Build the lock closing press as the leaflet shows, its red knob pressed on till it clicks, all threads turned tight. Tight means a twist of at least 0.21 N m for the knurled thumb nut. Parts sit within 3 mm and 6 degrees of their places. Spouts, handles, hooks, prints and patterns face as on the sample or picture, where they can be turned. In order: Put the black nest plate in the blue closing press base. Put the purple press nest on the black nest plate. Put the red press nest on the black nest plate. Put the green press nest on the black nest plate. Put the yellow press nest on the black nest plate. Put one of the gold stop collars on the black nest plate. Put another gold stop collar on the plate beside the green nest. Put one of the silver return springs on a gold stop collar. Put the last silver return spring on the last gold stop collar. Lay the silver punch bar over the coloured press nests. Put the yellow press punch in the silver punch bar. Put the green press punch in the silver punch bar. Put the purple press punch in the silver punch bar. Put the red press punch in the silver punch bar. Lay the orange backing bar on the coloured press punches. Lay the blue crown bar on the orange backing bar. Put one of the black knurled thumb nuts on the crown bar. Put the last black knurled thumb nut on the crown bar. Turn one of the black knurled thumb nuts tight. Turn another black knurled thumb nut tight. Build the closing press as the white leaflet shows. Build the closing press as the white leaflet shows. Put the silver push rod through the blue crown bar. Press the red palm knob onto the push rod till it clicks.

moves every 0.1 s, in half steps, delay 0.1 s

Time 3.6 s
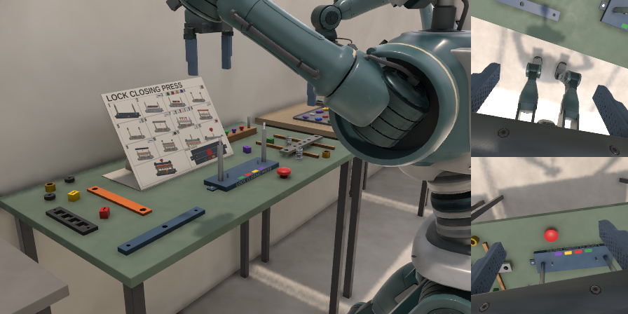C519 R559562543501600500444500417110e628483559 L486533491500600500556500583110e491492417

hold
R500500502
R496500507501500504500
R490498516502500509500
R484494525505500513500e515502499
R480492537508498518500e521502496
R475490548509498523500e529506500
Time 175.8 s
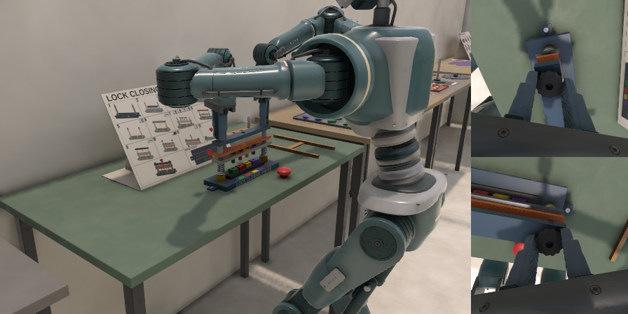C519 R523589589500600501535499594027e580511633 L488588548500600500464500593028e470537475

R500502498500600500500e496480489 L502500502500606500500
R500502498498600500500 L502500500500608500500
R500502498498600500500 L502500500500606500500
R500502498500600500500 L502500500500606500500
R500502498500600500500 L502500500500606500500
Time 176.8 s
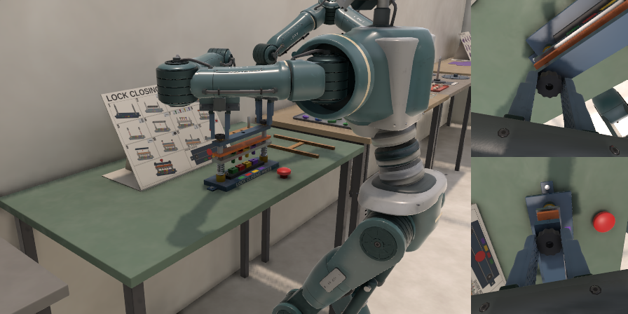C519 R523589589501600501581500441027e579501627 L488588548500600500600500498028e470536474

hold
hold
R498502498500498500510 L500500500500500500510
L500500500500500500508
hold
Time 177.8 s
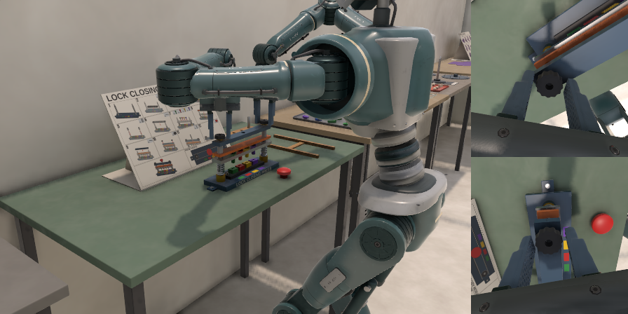C519 R523589589501600501590500457037e578501627 L488588548500600500599500517036e470537474

R500500500500402500500 L500500500500394500500e500494502
R500500502500402500500 L500500500500394500500
R502500502500402500500e504514511 L500500500500394500500
R500500500500402500500 L500500500500394500500
R500500500500402500500 L500502500500394500500
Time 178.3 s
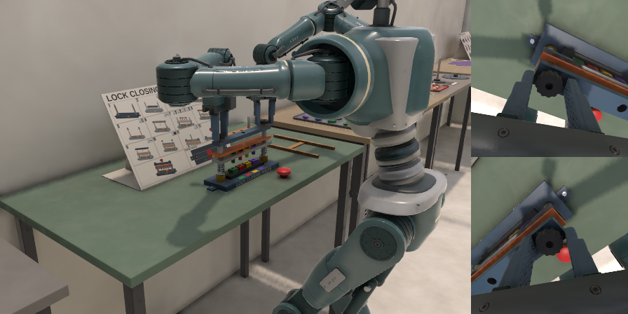C519 R523589589501600501588499548037e579507630 L488588548500600499538501593036e470536475

R500500500500402500500 L500502500502394500500
R500500500500402500500 L500500500502394500500
R500500500500402500500e503512507 L500500500500394500500
R500500500500402500500 L500500500500394500500
R500500500500402500500 L500500500500394500500e500494502
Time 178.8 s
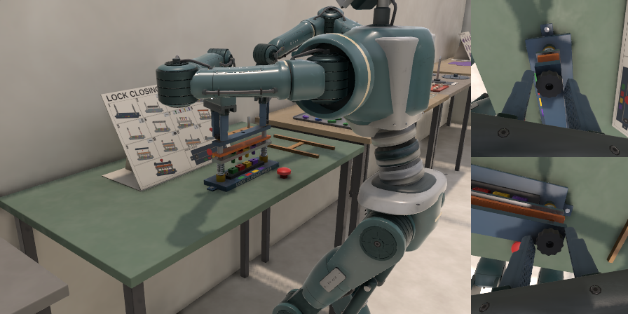C519 R523589589500600501513499599037e579512633 L488589548500600500441500581036e470537475

R500500500500402500500 L500500500500394500500
R500500500500402500500e501510504 L500498500500394500500
R500500500498402500500 L500498500500394500500
R500500500498402500500 L500500500500394500500
R500500502500402500500 L500502500500394500500
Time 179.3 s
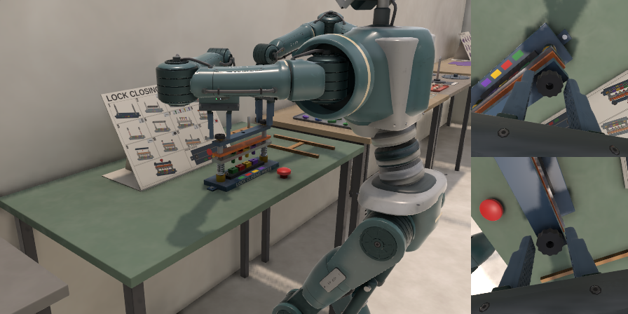C519 R523589589501600500428500569037e580515634 L488588548500600500400500493036e470536475

R500500500500402500500e500506502 L500502500500396500500
R500500500500402500500 L500500500500396500500
R500500500500402500500 L500500500500394502500
R500502500500402500500 L500500500500394502500
R500502500500402500500 L502500500500394500500e498494498
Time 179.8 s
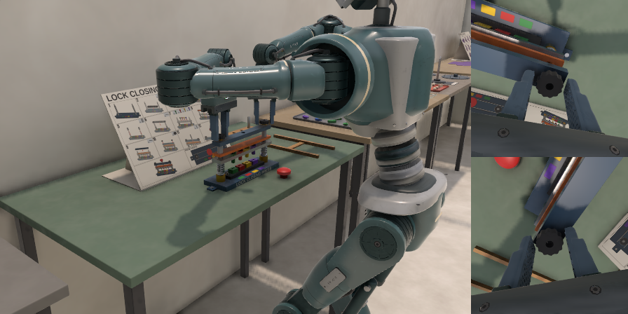C519 R523589589501600500402501482037e580519635 L488588548500600500453500412036e470537475

R500500500500402500500e502504502 L500500500500394500500
R500500500500402500500 L500500500500394500500
R500500500500402500500 L500500500502394500500
R500500500500402500500 L500500500500394500500
R500498500500410500500 L500498500500402500500
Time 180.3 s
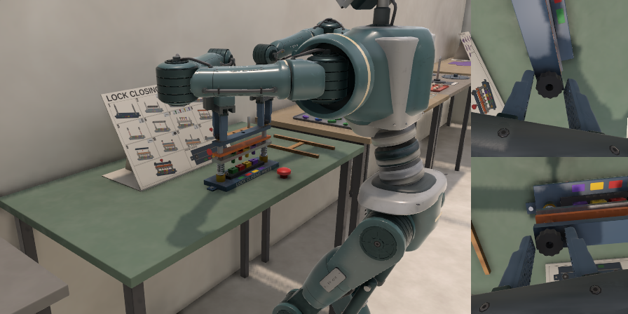C519 R523590589501600500456501410037e580521636 L488588548500600500550500414036e470536474

R502500502500444500500 L500500500500440500500
L500502500500478500500
hold
R498500498500500500463 L500500500500502500463
L500500500500502500500
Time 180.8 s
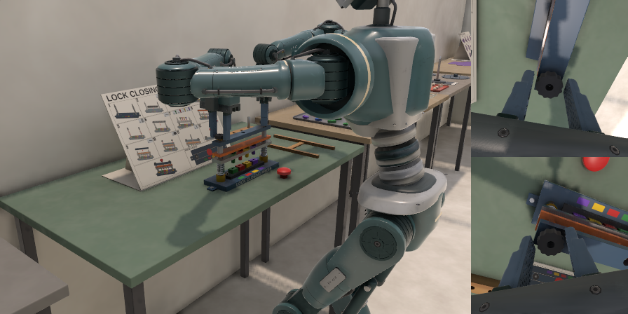C519 R523589589501600501489501401037e580523636 L488588548500600500579500438036e470536474

R500500500
hold
R500500500500508500500 L500500500500508500500
R500500500500542500500e500490498 L500500500500544500500
R500500500500578500500 L500500500500584500500
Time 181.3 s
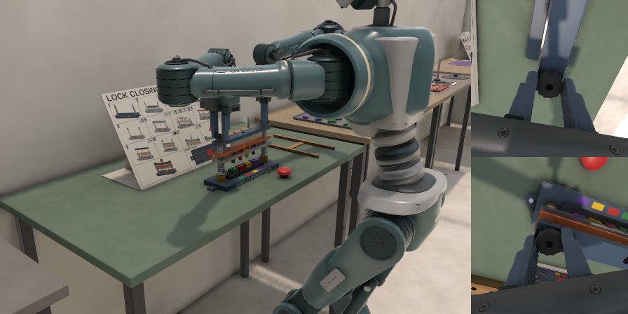C519 R523589589501600501483501401028e580523636 L489588548500600500574500433028e470536474

R500500500500594500500 L500500500500602500500
R500500500500598500500 L500500500500606500500
R500500500500598500500e500488498 L500500500500606500500e500494500
R500500500500598500500 L500500502500606500500
R500500500500598500500 L500500502500606500500
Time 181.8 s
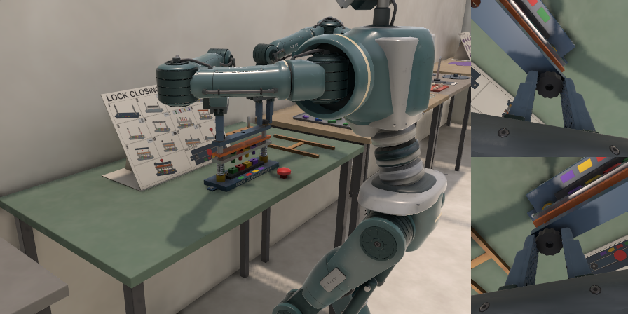C519 R523590589501600500412501452028e580520636 L489589548500600500486500401028e470537474

R500500500500598500500 L500500502500606500500
R500500500500598500500e499486496 L500500502500608500500
R500500500500598500500 L500500502500608500500
R500500500500598500500 L500500502500606500500
R500500500500598500500 L500500502500606500500e500492502
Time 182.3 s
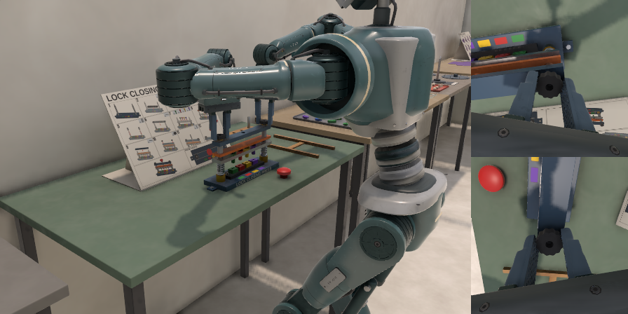C519 R523590589501600500410500543028e580517635 L488589547500600500408500460028e470537474

R500500500500598500500e497484493 L500500502500606500500
R500500500500598500500 L500500502500606500500
R500500500500598500500 L502500502500606500500
R500500500500598500500 L502500502500606500500
R500500500500598500500e498480491 L502500502500606500500
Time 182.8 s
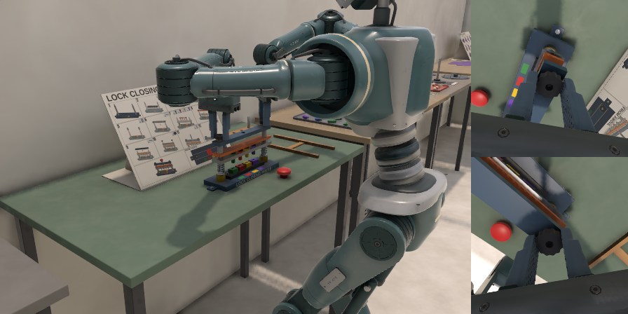C519 R523590589500600501481499598028e580514634 L488589547500600500418500557028e470536474

R500500500500598500500 L502500502500606500500
R500500500500598500500 L502500502500606500500
R500500500500598500500 L502500502500606500500
R500502498500598500500 L502500502500608500500
R500502498500598500500 L502500500500608500500e500494500
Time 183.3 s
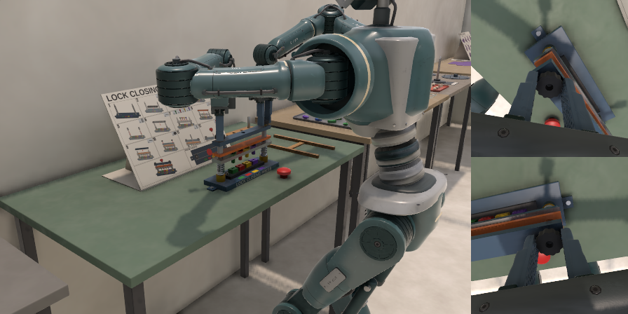C519 R523590589500600501568499573028e579510632 L488589548500600500505500600028e470537475

R500502498500598500500 L502500500500606500500
R500502498500598500500e497478487 L502500500500606500500
R500502498500598500500 L502500500500606500500
R500502498500598500500 L502500500500606500500
R500502498500598500500 L502500500500606500500
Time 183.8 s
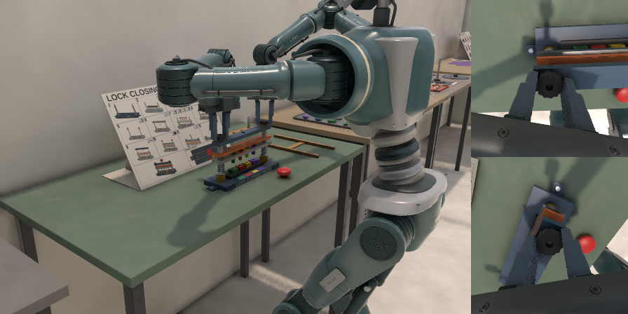C519 R523590589501600501599500488028e579505629 L488589548500600500587500549028e470537475

R500502498500592500500 L500500500500598500500
R500502498500556500500 L500500500500562500500e500496500
R500502498500520500500
hold
L500500500500500500500
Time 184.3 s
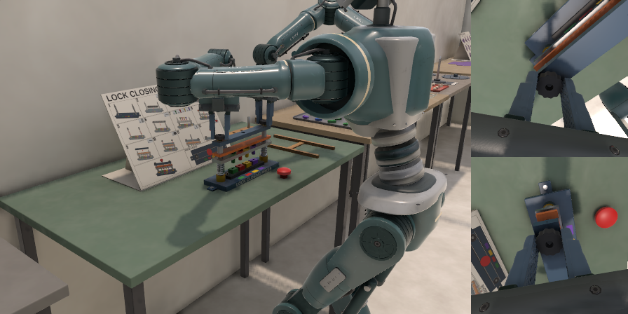C519 R523590589501600501579500438028e578501627 L488589548500600500600500493028e470537474

R500502498500498500510 L500500500500500500510
R500502498500498500509 L500500500500500500509
hold
hold
R500500500500492500500 L500500500500492500500
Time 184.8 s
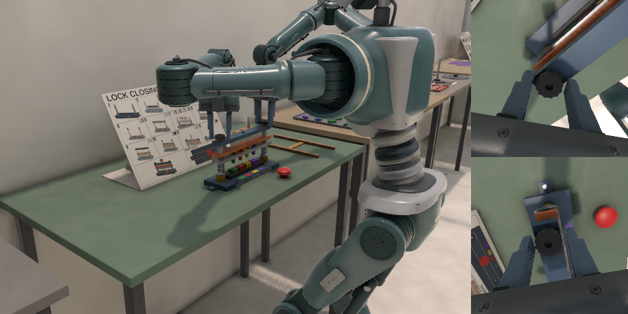C519 R523590589501600501579500439037e578501627 L488589548500600500600500493037e470537474

R500500500500458500500 L500500500500456500500
R500498500500422500500 L500500500500416500500
R500498502500404500500 L500500500500398500500
R500500502500402500500 L500500500500394500500e500494502
R500500500500402500500e502516509 L500500500500394500500
